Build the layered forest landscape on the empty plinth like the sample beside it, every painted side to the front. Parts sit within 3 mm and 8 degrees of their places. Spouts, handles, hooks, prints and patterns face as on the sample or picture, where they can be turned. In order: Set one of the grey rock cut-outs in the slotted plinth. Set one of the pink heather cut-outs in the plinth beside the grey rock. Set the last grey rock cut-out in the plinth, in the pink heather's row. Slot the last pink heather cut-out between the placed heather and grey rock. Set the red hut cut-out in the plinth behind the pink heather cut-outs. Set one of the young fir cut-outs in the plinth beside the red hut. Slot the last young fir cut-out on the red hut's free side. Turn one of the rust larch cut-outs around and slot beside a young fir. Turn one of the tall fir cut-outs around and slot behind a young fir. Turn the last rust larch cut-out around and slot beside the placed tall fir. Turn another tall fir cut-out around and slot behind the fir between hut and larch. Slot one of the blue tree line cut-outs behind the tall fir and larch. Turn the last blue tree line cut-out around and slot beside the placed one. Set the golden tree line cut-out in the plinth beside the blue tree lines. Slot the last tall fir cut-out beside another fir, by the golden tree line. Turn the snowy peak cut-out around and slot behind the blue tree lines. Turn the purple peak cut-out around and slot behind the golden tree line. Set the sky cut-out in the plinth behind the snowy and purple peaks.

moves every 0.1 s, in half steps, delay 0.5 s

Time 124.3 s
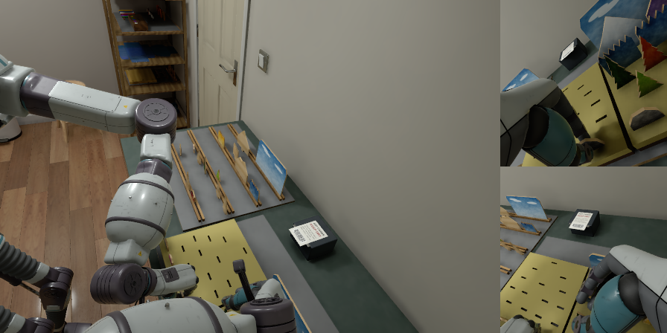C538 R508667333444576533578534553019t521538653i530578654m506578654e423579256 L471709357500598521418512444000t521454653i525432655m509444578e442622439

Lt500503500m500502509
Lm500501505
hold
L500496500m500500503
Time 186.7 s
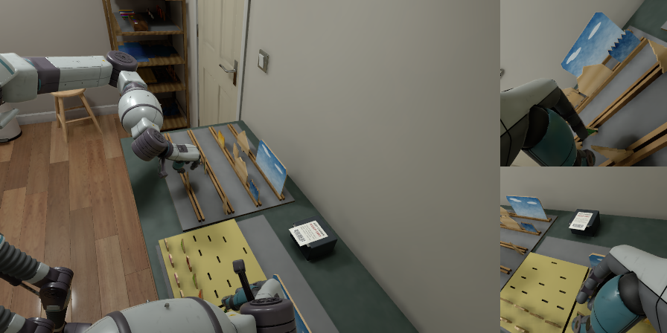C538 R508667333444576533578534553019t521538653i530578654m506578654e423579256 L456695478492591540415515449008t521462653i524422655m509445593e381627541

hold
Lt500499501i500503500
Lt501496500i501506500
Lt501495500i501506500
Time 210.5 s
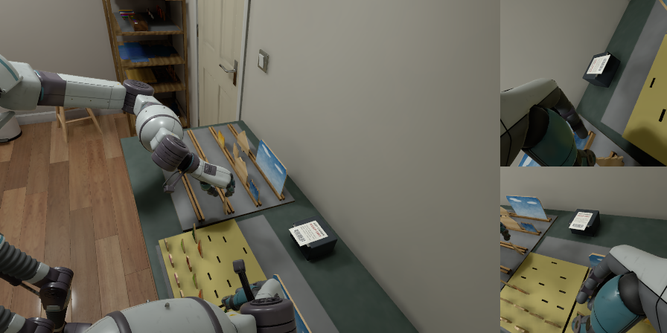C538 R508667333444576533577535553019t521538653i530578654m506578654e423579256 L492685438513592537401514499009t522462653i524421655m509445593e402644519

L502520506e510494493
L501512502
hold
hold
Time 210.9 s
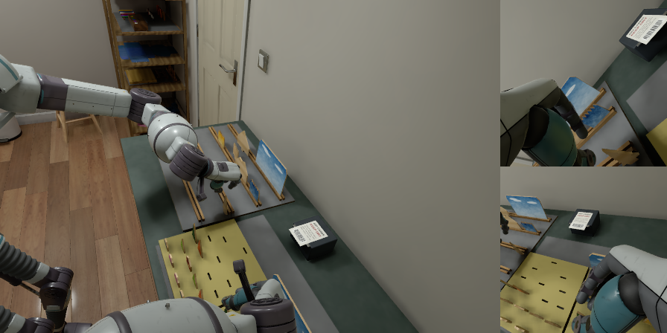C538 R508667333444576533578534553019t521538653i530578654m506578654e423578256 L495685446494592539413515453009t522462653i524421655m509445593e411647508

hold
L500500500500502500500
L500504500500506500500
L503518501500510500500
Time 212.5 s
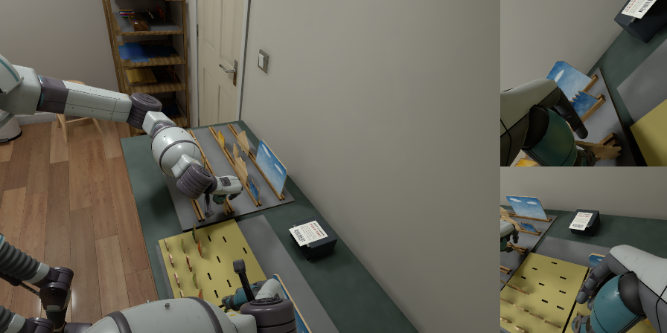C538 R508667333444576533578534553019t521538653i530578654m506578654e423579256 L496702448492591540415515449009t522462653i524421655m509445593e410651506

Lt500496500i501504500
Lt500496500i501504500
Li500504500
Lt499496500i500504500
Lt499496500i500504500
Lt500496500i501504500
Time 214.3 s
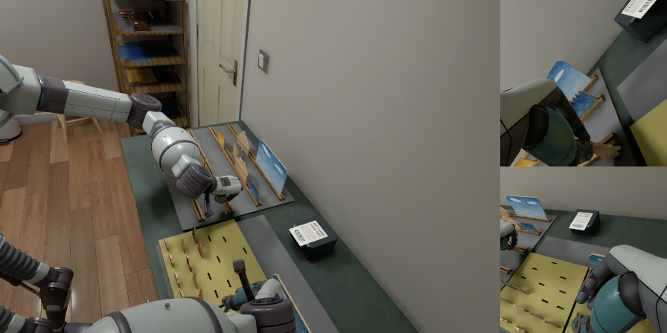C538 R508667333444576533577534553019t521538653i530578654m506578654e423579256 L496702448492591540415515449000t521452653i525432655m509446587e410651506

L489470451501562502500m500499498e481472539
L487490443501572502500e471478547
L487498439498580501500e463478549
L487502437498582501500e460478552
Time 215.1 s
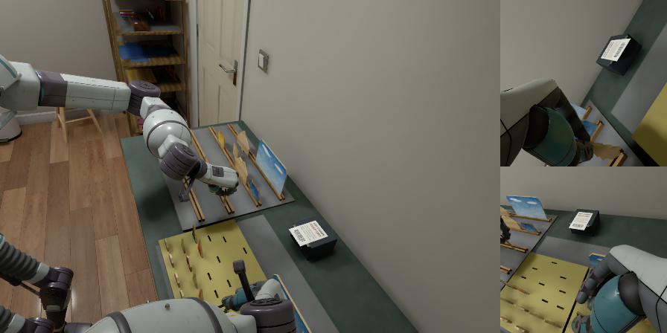C538 R508667333444576533577534553019t521538653i530578654m506578654e423579256 L495685438509591541402515490000t521452653i525432655m509445580e408640515

L490502442496584501500e493456523
L493502445496580501500e505448511
L497500451496570501500e517442501
L496500453496564501500
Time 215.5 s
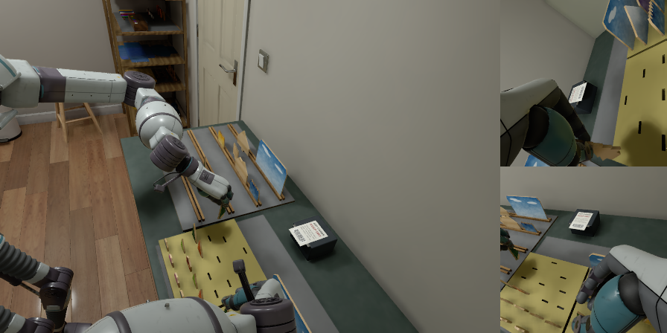C538 R508667333444576533577534553019t521538653i530578654m506578654e423579256 L493686425529591530411514544000t521452653i525432655m509445579e402636524

L495502458497558503500
L499500463499554503500
L501500464499550503500e529498472
L500502460499554503500e523554466
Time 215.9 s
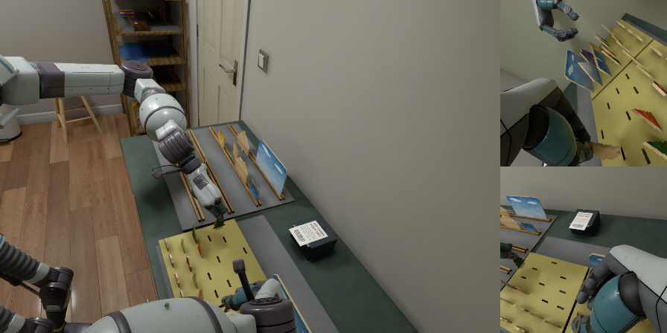C538 R508667333444576533577535553019t521538653i530578654m506578654e423579256 L491686412540591510450513585000t521452653i525432655m509445579e400627528

L499500456499560503500e522594451
L497502451498568501500e534588435
L499500444498574501500e552558417
L498500440500578500500e568532401
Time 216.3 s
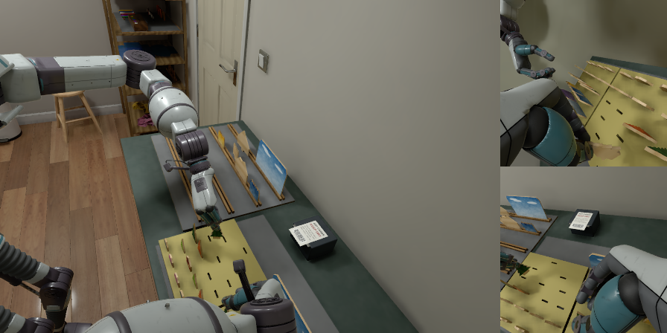C538 R508667333444576533577534553019t521538653i530578654m506578654e423579256 L490685403540591492488514598000t521452653i525432655m509445579e406617525

L498502440501578502500e572518389
L499504444503572501500e568506389
L501508456503556501500e554500406
L501518470502538499500e535502430
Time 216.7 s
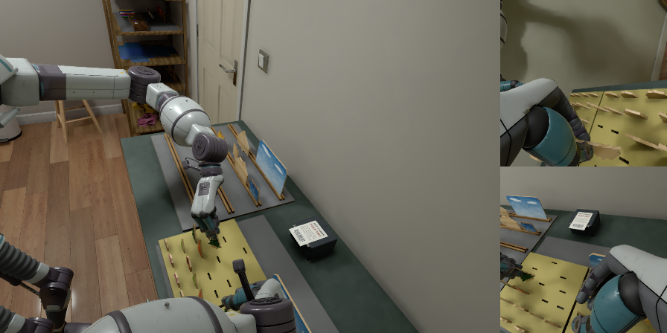C538 R508667333444576533578534553019t521538653i530578654m506578654e423578256 L490685394533591476528514595000t521452653i525432655m509445579e411630516

L500534487502520499500
L500540494
L498538501
L500524500502500499500
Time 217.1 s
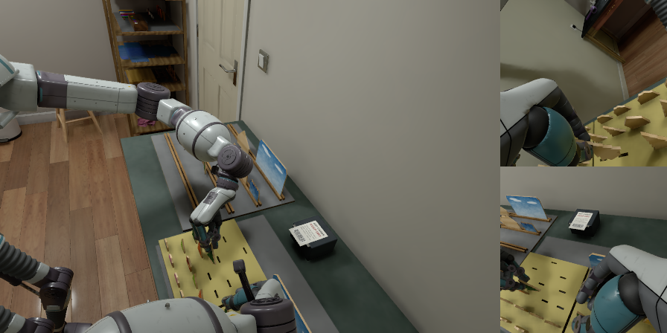C538 R508667333444576533578534553019t521538653i530578654m506578654e423579256 L488686381517591462572515567000t521452653i525432655m509445579e424635496

hold
hold
hold
L500500500
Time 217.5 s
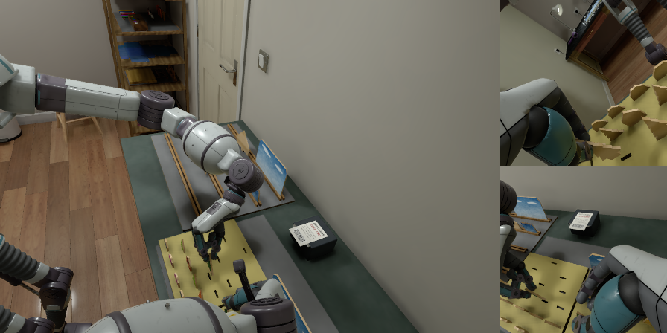C538 R508667333444576533578534553019t521538653i530578654m506578654e423579256 L488691377510591460583515553000t521452653i525432655m509445579e428637486

hold
L500502500499500503500
L502506499498498507500
L502510499496498508500
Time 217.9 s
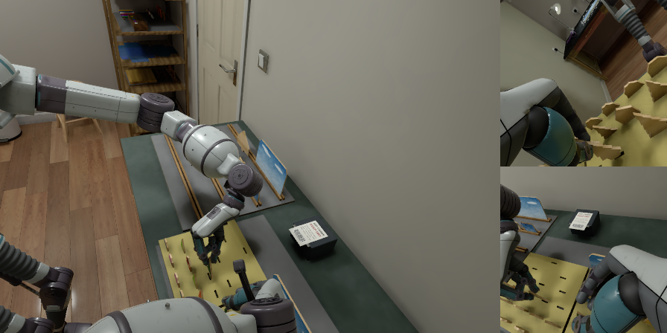C538 R508667333444576533578534553019t521538653i530578654m506578654e423579256 L488694377510591460583514553000t521452653i525432655m509445579e428639485

L502512499
L500512500
L500512500
L500516500
L500518500e501500497
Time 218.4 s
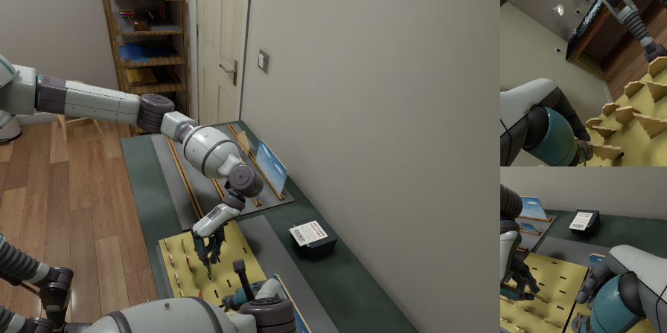C538 R508667333444576533578534553019t521538653i530578654m506578654e423579256 L488695377507591459583517554000t521452653i525432655m509445579e428639485

L500514500
hold
L500502500
hold
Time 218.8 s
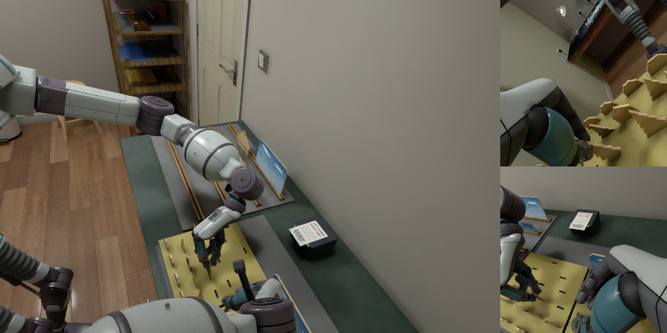C538 R508667333444576533578534553019t521538653i530578654m506578654e423579256 L488697377507591458582519554000t521452653i525432655m509445579e428641484

hold
Lt502494498i501506498
Lt500498499i500502499
Lt500501500i500499500
hold
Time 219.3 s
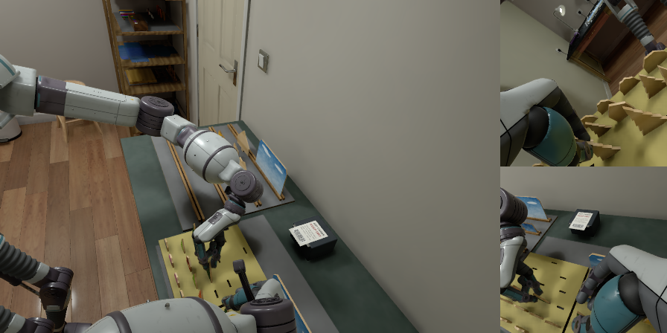C538 R508667333444576533578534553019t521538653i530578654m506578654e423579256 L488700377507591459582518554000t521452653i525432655m509445579e428642484

Lt500501500i500499500
Lt500501500i500499500
Lt500504500i499497500
Lt500507500i499493500m500501503
Lt500507500i499493500m500500505
Lm500500504
Lm500500508
Li500499500
L500496500m499500506
L500484500
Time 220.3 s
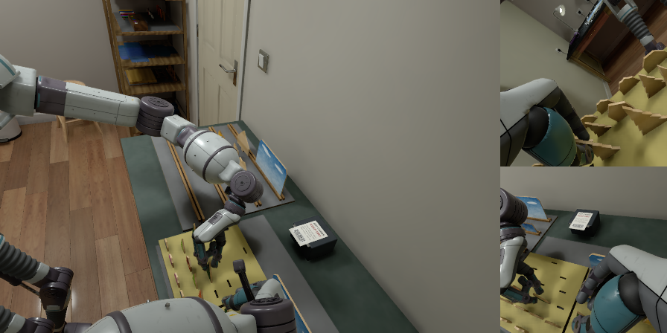C538 R508667333444576533578534553019t521538653i530578654m506578654e423579256 L488700377507591459582518554001t521457653i524427655m509445580e428642483

L500468500m500500502
L500450500m500500502
L500440500
L501446502e508470506
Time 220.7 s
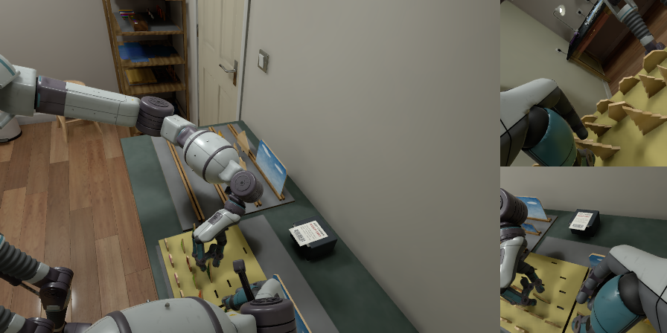C538 R508667333444576533578534553019t521538653i530578654m506578654e423579256 L488700377507591459582518554007t521462653i523422655m509446589e428642483

L500460500e508476504
L500480500
hold
hold
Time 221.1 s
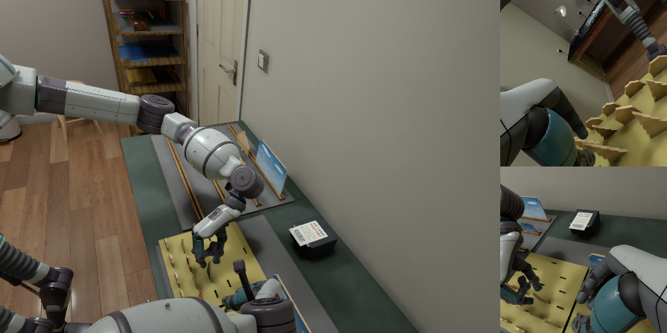C538 R508667333444576533578534553019t521538653i530578654m506578654e423579256 L488694377507591459582518554008t521462653i523422655m509446592e428640484

hold
hold
Lt500502501i500496501m500500502
Lt500514503i500483503m500502513
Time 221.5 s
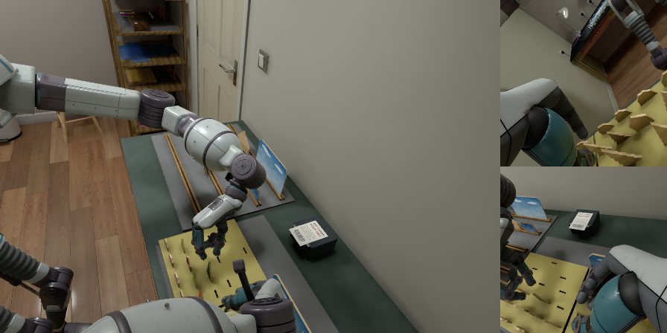C538 R508667333444576533577534553019t521538653i530578654m506578654e423579256 L488685377507591459582518554008t521462653i523422655m508446593e429635486

Lt500532502i501468502m498484540
Lt501539500i502466500m497446556
Lt501536497i506467496m498435543
Lt501523496i506480496m500448518
Lt500511497m500475501
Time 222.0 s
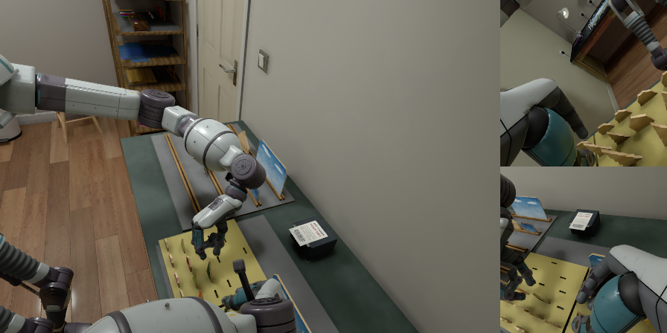C538 R508667333444576533578534553019t521538653i530578654m506578654e423579256 L488685377507591459582518554009t521462653i523421655m508446593e429635486

Lm500486500
hold
Lm500495500
L500498500t500493502i500502501m500504500
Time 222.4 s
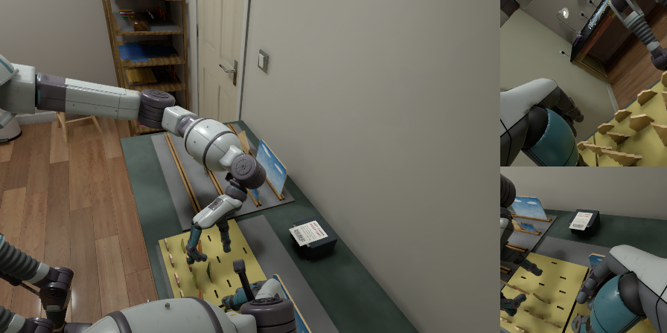C538 R508667333444576533578534553019t521538653i530578654m506578654e423579256 L488685377507591459582518554092t521503655i526381656m505400652e429635486

L501494502t500490502i500506501m500508500
L502488506502494499500t500487501i500509501m500511500
L505482517503484501500t500489500i500510500m500511500
L510480532503470501500t500491500i500510500m500511500
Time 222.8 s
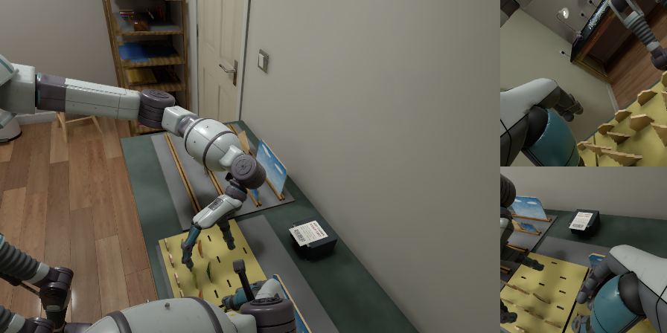C538 R508667333444576533578534553019t521538653i530578654m506578654e423579256 L488685377507591459582518554119t522514652i530371654m506371655e429635486

L517484555503450501500t499491500i500510500m500511500e461488581
L521492569503436501500t500490500i500510500m500511500e446484601
L525496580503426503500t500490500i500510500m500511500e437480608
L526500584503420503500t500491500i500510500m500511500e434476602
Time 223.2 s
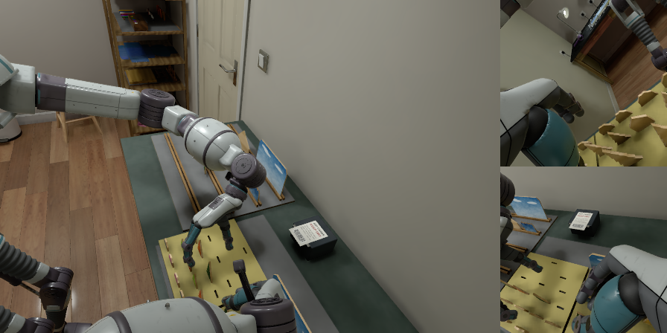C538 R508667333444576533578534553019t521538653i530578654m506578654e423579256 L489684377507591459582518555105t522503654i530378655m506378655e429635486

L529500585503418503500t500491500i500510500m500511500e435466594
L529498581503420503500t500492500i500511500m500511500e442456581
L526500576501426504500t500492500i500511500m500511500e451452565
L525500572501430504500t500491500i500511500m500510500
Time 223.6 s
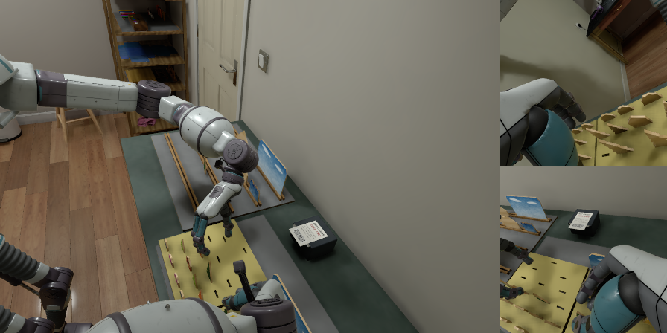C538 R508667333444576533578534553019t521538653i530578654m506578654e423579256 L492681387518592466560517578079t521491654i530391655m506393655e422632501

L528498569501432504500t500490500i500511500m500510500e466466540
L527500567501434504500t500489500i500507500m500505500e467510527
L528502569499432504500t500494500i500507500m500505500e464558518
L530500576499426504500t500495500e466570511
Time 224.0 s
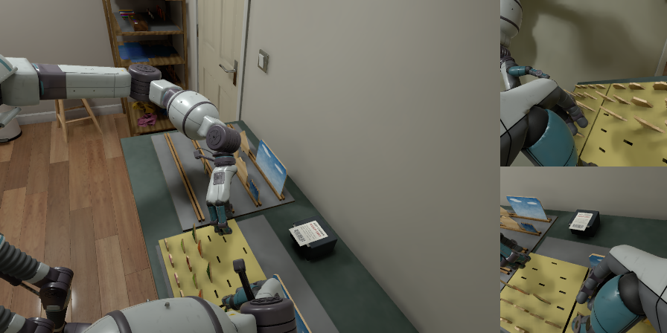C538 R508667333444576533578534553019t521538653i530578654m506578654e423579256 L499681404530594483509515598054t521480654i530404655m506407655e410625519

L534504584499420504500t500498499i500503499e478554505
L537500585501418504500t500493498i500505498m500503499e491532499
L538500587499416504500t500498500i500500499m500501500e502520493
L538500587499416503500i500499500e510516486
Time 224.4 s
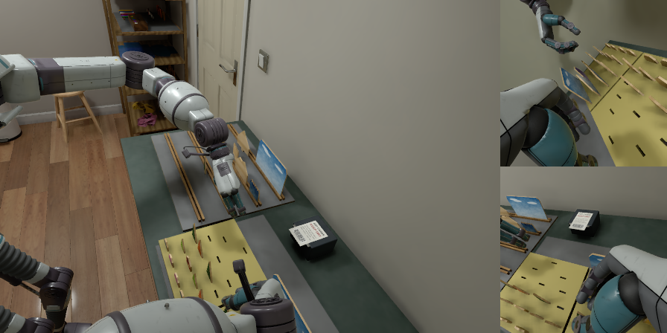C538 R508667333444576533577535553019t521538653i530578654m506578654e423579256 L504681419531595498463514592030t521469654i530418655m506419655e403620527

L538502587499416503500i500498501m500499500e517514480
L538500587499418503500e525512473
L535506585497420503500e528512470
L531522580499424503500e529518466
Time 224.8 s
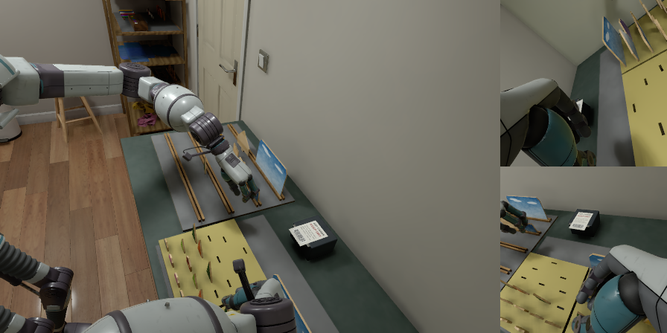C538 R508667333444576533578534553019t521538653i530578654m506578654e423579256 L510681436524596512421512560020t522463653i530423654m506422655e398630529

L528534571498434501500e527520466
L522552552500450500500e521524468
L513560534500468500500
L507544515502484499500
